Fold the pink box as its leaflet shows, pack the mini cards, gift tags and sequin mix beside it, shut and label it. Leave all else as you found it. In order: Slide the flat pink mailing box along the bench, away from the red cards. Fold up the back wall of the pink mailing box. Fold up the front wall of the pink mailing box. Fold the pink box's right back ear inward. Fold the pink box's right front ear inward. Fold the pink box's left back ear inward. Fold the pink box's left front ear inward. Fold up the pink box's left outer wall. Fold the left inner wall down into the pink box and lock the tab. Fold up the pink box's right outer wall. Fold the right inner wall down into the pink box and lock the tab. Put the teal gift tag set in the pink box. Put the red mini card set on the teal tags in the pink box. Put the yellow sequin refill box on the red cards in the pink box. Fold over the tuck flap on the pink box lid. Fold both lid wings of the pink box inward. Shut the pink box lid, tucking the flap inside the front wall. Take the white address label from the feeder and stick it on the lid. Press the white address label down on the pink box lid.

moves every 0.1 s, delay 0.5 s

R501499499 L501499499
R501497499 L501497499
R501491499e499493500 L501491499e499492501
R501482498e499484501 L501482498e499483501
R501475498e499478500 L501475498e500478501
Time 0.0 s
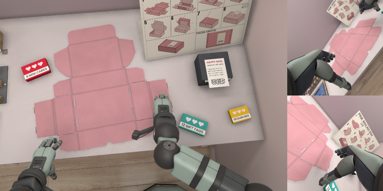C575 R514717293501600500504500600081t513490603i518589604m503590605r489590602e563652226 L437695253500600500497500400081t513510603i518411604m503411605r489410602e488625206

R501474498e499478499 L501473498e500478500
R501476499e499480500 L501475499e499479500
R501477499e499480500 L501477500e499479500
R501478499e499480500 L501478500e499480501
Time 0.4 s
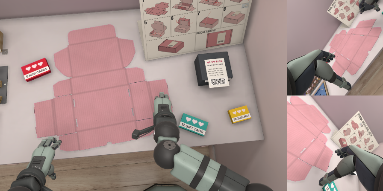C575 R514713293501600500504500600081t513490603i518589604m503590605r489590602e563648226 L437691253500600499497499400081t513510603i518411604m503411605r489410602e488621205

R501479499e499481501 L501479499e499480502
R501483499e499482502 L501483498e499480504
R501489499e499487503 L501489498e498485505
hold
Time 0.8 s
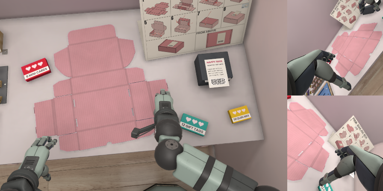C575 R514702293501600500504500600081t513490603i518589604m503590605r489590602e563639226 L437681253500600499497499400081t513510603i518411604m503411605r489410602e488612205

hold
hold
hold
hold
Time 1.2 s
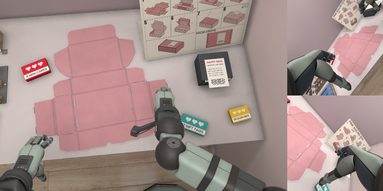C575 R514696293501600500504500600081t513490603i518589604m503590605r489590602e563632226 L437674253500600500497500400081t513510603i518411604m503411605r489410602e488605205

hold
Re503509507
Re505515511
Re505517512
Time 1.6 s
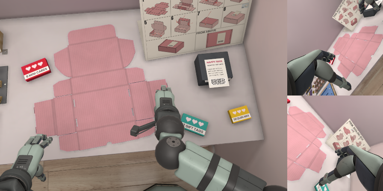C575 R514696293501600500504500600081t513490603i518589604m503590605r489590602e563631226 L437674253500600499497499400081t513510603i518411604m503411605r489410602e488603206

Re503516510
Re502514508
hold
hold
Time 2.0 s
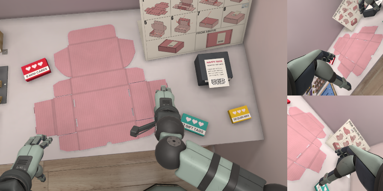C575 R514695293501600500503500600081t513490603i518589604m503590605r489590602e564634229 L437674253500600499497499400081t513510603i518411604m503411605r489410602e488603206

hold
B500501500
B500506498
B500513495
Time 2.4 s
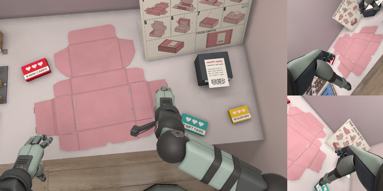C575 R514696293501600500504500600081t513490603i518589604m503590605r489590602e566638232 L437674253500600499497499400081t513510603i518411604m503411605r489410602e488603206

B500521492
B500528490
B500535487
B500540485
B500546483
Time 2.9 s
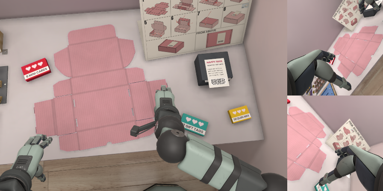C575 R514696293500600500504500600081t513490603i518589604m503590605r489590602e564638232 L436673253500600499496499400081t513510603i518411604m503411605r489410602e485603206

B500551481
B500555480
B500558479
B500561478
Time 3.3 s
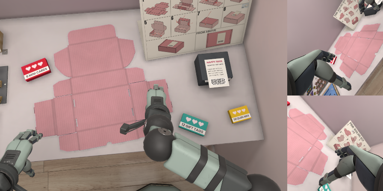C575 R505696294501600500507500600081t513490603i518589604m503590605r489590602e552638231 L426674257500600499493499400081t513510603i518411604m503411605r489410602e473603209

B500563476
B501563477
B501563477
B500562477
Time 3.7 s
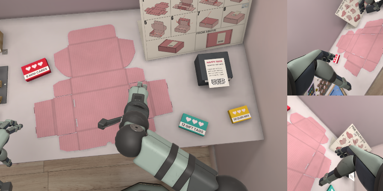C575 R491696297501600500513500599081t513490603i518589604m503590605r489590602e534638231 L410674264500600499487499401081t513510603i518411604m503411605r489410602e454603213

B500561477
L501499498 B500557479
B500554480
B500549482
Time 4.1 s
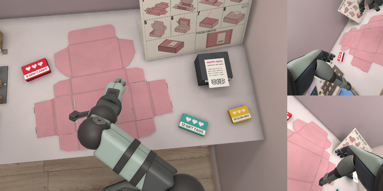C575 R474695301501600500520500598081t513490603i518589604m503590605r489590602e512638233 L391674274500600499480499402081t513510603i518411604m503411605r489410602e431603220

B500545483
B500539486
B500533488
B500527490
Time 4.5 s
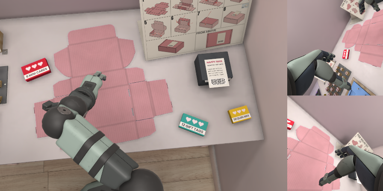C575 R458696306501600500526500596081t513490603i518589604m503590605r489590602e493638235 L373674284500600499474499403081t513510603i518411604m503411605r489410602e411603228

B500519493
B500512495
hold
hold
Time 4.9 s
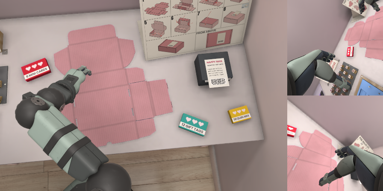C575 R448696310501600500530500595081t513490603i518589604m503590605r489590602e482638237 L363674292500600499470499405081t513510603i518411604m503411605r489410602e400603233

hold
hold
hold
hold
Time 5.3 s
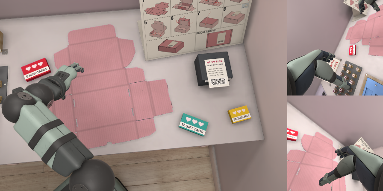C575 R442696312501600500533500595081t513490603i518589604m503590605r489590602e475638239 L357674297500600499467499405081t513510603i518411604m503411605r489410602e393603236

hold
hold
hold
R516507507505495500500t500503501i500497501m500497500r500497500e520498500 L514513505502502499500t500497501i500503501m500503500r500504500
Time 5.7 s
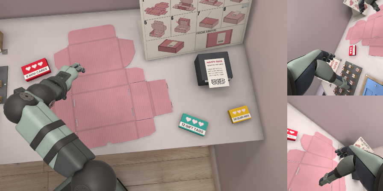C575 R443695312501600500533500595081t513490603i518589604m503590605r489590602e474638239 L358674296500600499467499405081t513510603i518411604m503411605r489410602e392603237

R530515515509491500500t500505501m500498500r500496500 L527527513504505498500t500495501m500502500
R539519519510489501500t500518504i500490503m500494501 L534533516505506498500t500482504i500510503m500506501
R539519519511488501500t500501500i500499500m500498500 L535533516505506498500t500499500i500501500m500502500
R537519518511488500500 L533533515505505498500
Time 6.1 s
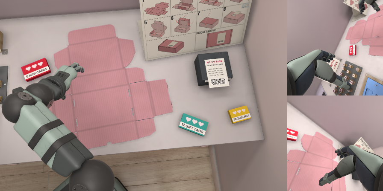C575 R443696312501600500533500595081t513490603i518589604m503590605r489590602e474638239 L357674296500600499468499405081t513510603i518411604m503411605r489410602e392603237

R535518517511489500500 L532532514505505498500
R536517517511489501500i500503499 L532533514505506497500i500497499
R538518517511489501500t500499500 L533533514505506497500e510522523
R538519517512488501500 L533533515505506498500
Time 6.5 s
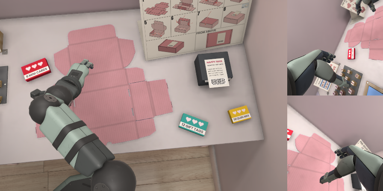C575 R455702319500599512520489597073t512499606i518583606m503586606r490586602e494640239 L368685302503600504461505408072t513501606i518417606m503414606r490414602e396608243

R537519517512488501500 L533532515505506498500
R538518517512488500500 L532532514505505498500
R537518516511489500500 L531533514505505498500
R537518516511489501500 L532533514504506497500
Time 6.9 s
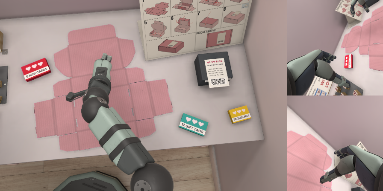C575 R470710328496596527504473596078t513494604i518582606m503586605r490586602e510648236 L382700309507599511454513412078t513506604i518418606m503414605r490414602e400615252

R537519516511489501500 L531533514504505497500
R535519516510491500500 L529531514504504498500
R533517515508493500500 L527529513504504499500e514529511
R523511509505495500500 L519520509
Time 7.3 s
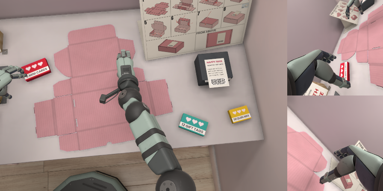C575 R487719336491591541488458590078t513493604i518582606m503586605r490586602e520659233 L396714316511598517448520417078t513507604i518418606m503414605r490414602e405626260

R510504502 L509509503
R501498499
hold
hold
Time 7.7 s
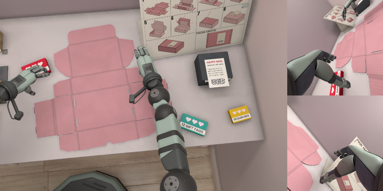C575 R502727343484584551476446581078t513493604i518582606m503586605r490586602e519675234 L409728322516596521443526422078t513507604i518418606m503414605r490414602e409637266

hold
hold
R499499498
R498498496 L498499498
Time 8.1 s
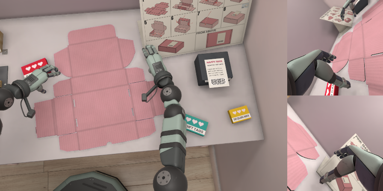C575 R507729345482583553473444578078t513493604i518582606m503586605r489586602e517680235 L413732324516596522442527423078t513507604i518418606m503414605r490414602e410639266

hold
hold
hold
R500516497 L499516499
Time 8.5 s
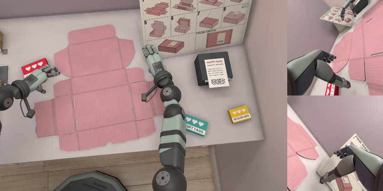C575 R507729345482583553473444578078t513493604i518582606m503586605r489586602e517680235 L413732324516596522442527423078t513507604i518418606m503414605r490414602e410639266

R500531495 L499531498
R499531496 L499531498
R499519497 L500521498
R498508496 L500509498
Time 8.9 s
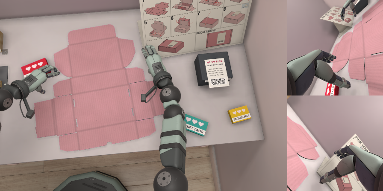C575 R506729345482583553473444578078t513493604i518582606m503586605r489586602e518679235 L413732324516596522442527423078t513507604i518418606m503414605r490414602e410639266

hold
hold
hold
Rt500497499 L500502500
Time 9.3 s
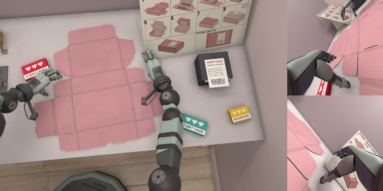C575 R506740344482583553473444578078t513493604i518582606m503586605r489586602e513689235 L413742324516596522442527423078t513507604i518418606m503414605r490414602e409647271

R498503497 L501503499
R494503492t500496499 L507503494
R490503484 L512503490e504498497
R494503477 L512503484e499495498
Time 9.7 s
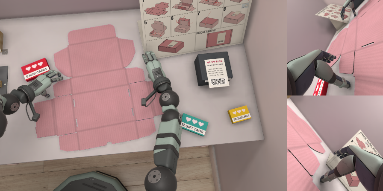C575 R507740344482583553473444578076t513495605i518582606m503586605r489586602e512690235 L413744323516596522442527423078t512507604i518418606m503414605r490414602e409648271

R500503473t503494498 L507502480t506499501
R503502471t504492498e526490483 L504503478t508500500
R504502470t504490498 L504503478t508501500e497498501
R504502471t503490497 L504503477t509502500e491496503
R504503471t502490497 L504503478t509503500e493498502
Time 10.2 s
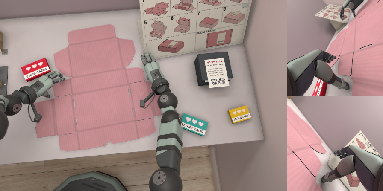C575 R504740340482583553473444578075t510497605i518583606m503586605r489586602e520683232 L415744321516596522441527423079t507507603i518418606m503414605r490414602e410646269

R503503472 L503503478t509503499e498502501
R504503471 L504503478500500499500t509504499e502502500
R504503471 L504503478t508503499e502505501
R504503471t501492497 L504503477t506501500
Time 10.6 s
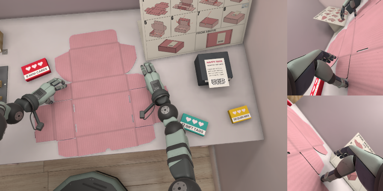C575 R506740329482582554473443578076t513496605i518583606m503586605r489586602e531678225 L417744313515596522441527424075t509503604i518418606m503414605r490414602e409643269

R504503471 L503503477
R504503471t500492497 L503503478
R504503472t502493498 L503503478
R503502473t502494498 L503502479t503503499
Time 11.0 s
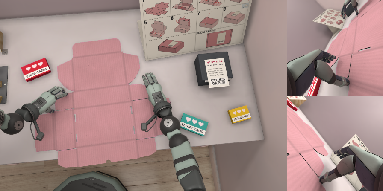C575 R507740318482583554473444578078t514494604i518583606m503586605r489586602e538674218 L419744305516596522441527424074t514503604i518417606m503414605r490414602e409642268

R502493483t502495498 L501492488
R501483491t500502501m500498500r500499500 L501482496500501499500
R499478478503496502500t498510502i500499499m500495500r500495500 L512483500498506502500t498503500e509476482
R497481457505491504500t498514502i500495499m500492500r500492500 L524492500496511505500t495504501e514476478
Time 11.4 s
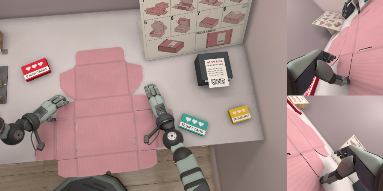C575 R509740307482583553473444578079t513493604i518583606m503586605r489586602e543672210 L420744296516596522441527424072t515500605i518417606m503414605r490414602e410642268

R494485446506489504500t499514501i500493499m500490500r500489500 L532497499495513507500e511479480
R490489445506489504500t500510500i500494499m500489500r500489500 L533498499494513507500t497502500e504483486
R484494447506489504500t500504500i500494499m500490500r500490500e510508459 L532498501494514507500e499487491
R481498448506489504500t500504500i500496500m500495500r500495500 L531499501494514507500e496492496
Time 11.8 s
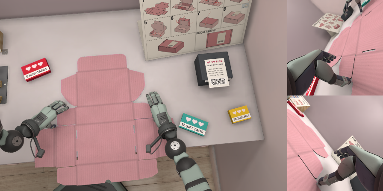C575 R510736301481583553473444578081t514491603i518584606m503585605r490585602e547668203 L421739292516596521440526424074t518503604i518417606m503414605r490414602e411636264

R479499448506489504500t500504500i500496500m500496500r500497500 L531502501494514507500e495497501
R480499447506489505500i500495500m500498500 L531504502495513506500e494503506
R481499448506489505500t500501500i500498500m500499500 L530507503497510504500e495509510
R481500448506489504500t501514498i500492499m500495499 L528509504498506502500e500513510
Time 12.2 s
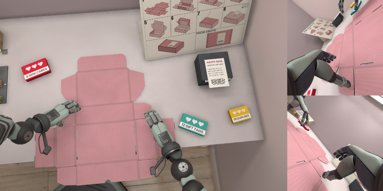C575 R507730279468576556465436568055t513506605i517576606m503573605r490573602e553669184 L435738292510599511425514436078t513507604i518417606m503414605r490414602e413628258

R480500448506489504500t500501500i500498500m500499500 L517514502499502501500
R480502449506489504500m500501500 L505517500
R482514460505490504500 L499516499
R484530474504491503500 L498512500
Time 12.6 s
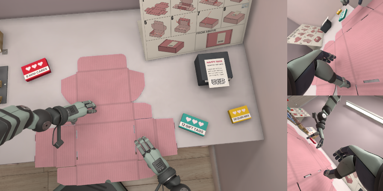C575 R498730257455569557460427556046t513510605i517570605m503568605r490569602e553672168 L448740293501600502413502451079t513507604i518417606m503414605r490414602e411629259

R487543490502494502500 L498510500
R490546503 L498509500i500497499
R494530506
R497511502500500500500 Lt499498501m499498502
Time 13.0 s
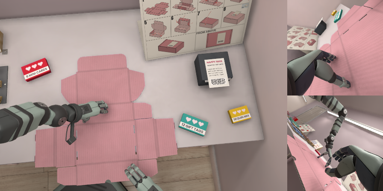C575 R489730235442560555457420542041t513513605i517567605m503567605r490568602e552675157 L455746293500600500411500454079t513507604i518417606m503414605r490414602e413635262

R499501500 Li500496498m499497502
Lt498497501m499496502
R499500502 Lt499497501i500496498
R499500508 Lt499497501i501496498
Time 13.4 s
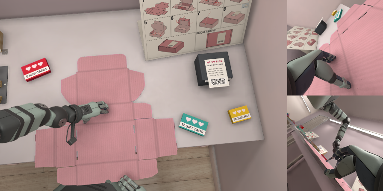C575 R484747232437557552456418537043t513512605i517567605m503568605r490568602e552686179 L455746294501600501411502454080t514509604i518416606m504416604r490414602e413635263

R499500515 Li501496498m499495502
R498500518 Lt499497501i500498499
R498497517 Lt499496501m499495501
R499483511 Li500499500m499494501
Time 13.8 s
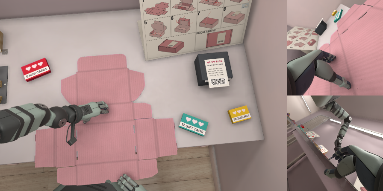C575 R484748232437557553456418537043t513512605i517567605m503568605r490568602e551686179 L455746294502600502411502454080t513508604i517416606m504416605r490414602e413635263

R500468505
R500458505
R499453510 Lt498496501m499493501
R498453516
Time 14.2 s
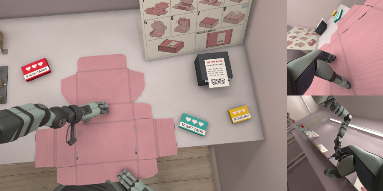C575 R483748237437557552456418537043t513512605i517567605m503568605r490568602e551687183 L455746294502600502411503454079t513508604i518416606m503416605r490414602e412635263

R497455520 Lm499493500
R497457524t499501499e500488486
R497459526e501490495
R497461530
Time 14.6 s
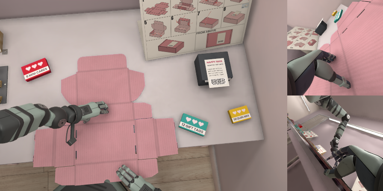C575 R483734240437557553456418537044t513511605i517567605m503568605r490568602e553675175 L455746294502600502411503454079t513507604i518415606m503416605r490414602e412635263

R497469529t499503500 Lt499497501m500493500
R499494507
R502521482t498504500
R503537471 Lm499492500
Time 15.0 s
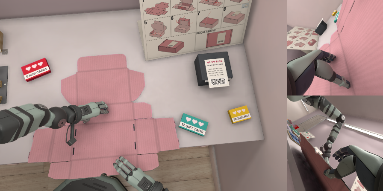C575 R483715249437557553456418537045t513509604i517567605m503568605r490568602e554669170 L455746293502600502411502454079t512507604i518415606m503415605r490414602e413635263

R502541473
R501540479t499502500
R502536481
R512520476
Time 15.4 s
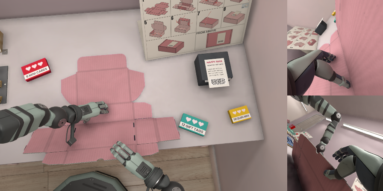C575 R482708255437557552456418537045t513510604i517567605m503568605r490568602e554667171 L455746294502600501411502454079t513507604i518415606m504415605r490414602e413635263

R520501473500500499500t501498500i500502500m500501500r500501500
R513478490t501494500i500505500m500505500r500505500 Lt499497501m499491500
R501464511500499499500t501490500i500509500m500508500r500508500
R499468518502497493500t500488500i500510500m500510500r500510500
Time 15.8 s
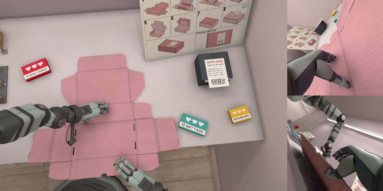C575 R483725244437557553456418537043t512512604i517567605m503568605r490568602e554673172 L455746294501600502411502454079t512507604i518415606m503415605r490414602e413635263

R502481515505496487500t500488500i500511500m500511500r500511500
R505488511507496484500t500488500i500508500m500511500r500511500 Li500499500m500497501
R506490510507495484500t500489499i500508499m500511500r500509500 Lt500493502i500502501m500503501
R506492511507495484500i500507499r500507500 Lt500486503i500505501m500506501
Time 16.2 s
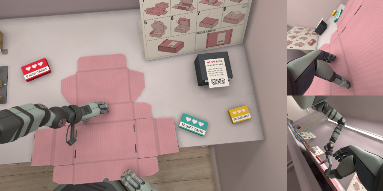C575 R489722237437557553456418536048t512509604i517570605m503571605r490571602e550676151 L455746293501600502411502454080t512506604i518415606m503414605r490414602e413636263

R507494512507495484500 Lt500479503i499509502m500508501
R507499513507495484500 Lt500477503i499509502m500509501
R507503513507495483500 Lt500479502
R507508513507495483500 Lt500484502i500505501m500507501
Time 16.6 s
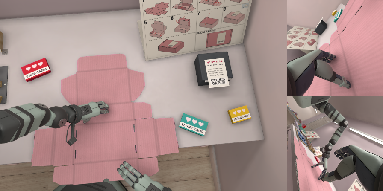C575 R490714243446564555440425527077t512494604i518583606m503584605r489585603e550676149 L455746294501600501411502454081t513507604i518415606m503410605r490414602e413635263

R507512513507495484500 Lt500488502i500502500m500505501
R508515513507495484500 Lt500492501i500499500
R508516513507495484500 Lt500495501i500497500m500502501
R508516513507495483500 Lt500496501i500496499
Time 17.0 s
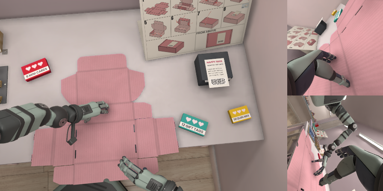C575 R494712248457570558421440514081t512489603i518589604m503589605r489590602e552671155 L455746294501600501411501454075t513503605i517420607m503412605r490414602e413635263

R509516513507495483500e501492518 Lt500497500
R510516513507495483500 Lt500498500i500496499m500501500
R510516512507495484500 Lt500499500
R510515513506496487500 Lt500499500
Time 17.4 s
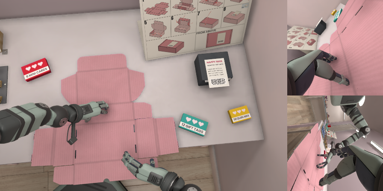C575 R498718253470572562409460503081t512489603i518589604m503589605r489590602e553665164 L455746294500600501411501454071t513502606i517421607m503414605r490414602e413635263

R510516514504497490500 L496508498t500499500
R505526513502499495500 L496499498t500501500i501496499m500499501r500499500
R500537510 L495487498t500503500m500500501r500501500
R498536505 L493470500t500504499i501496499r500501500
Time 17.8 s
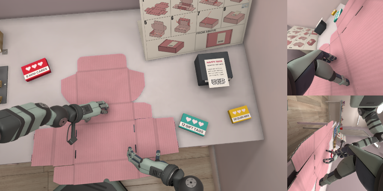C575 R503725259483571568402484492081t512489603i518589604m503590605r489590602e553662171 L455746294500600501411501454073t513503605i517420607m503415605r490414602e413635263

R498528499 L488460502500499499500r500501500
R498521497 L475466508498497498500
R498516498 L463479513496494497500t500501500r500499500
R499509500 L456488517495493496500
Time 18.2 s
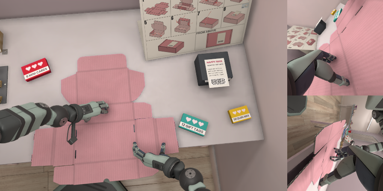C575 R507735265488569571401496488081t512489603i518589604m503590605r489590602e553662181 L454745294499600500411499454075t513503605i517417606m503414605r490414602e412633261

Rt503501501 L456490518495493496500
L456489517495493496500
Rt505502501i503499501 L457489517495493496500
Rt506502501 L458489518495493497500
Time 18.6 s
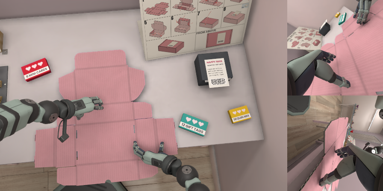C575 R506747265489569571401496488081t511489603i517589604m503590605r489590602e552666186 L447731296501600498413500451079t513506604i518414605m503414605r490414602e403623259

Ri504498501 L460490521496493497500
Rt507502501 L469495528496493496500
Rt507503501i504498501 L479500537495493496500
Rt508503502i504498501 L487503544495493497500
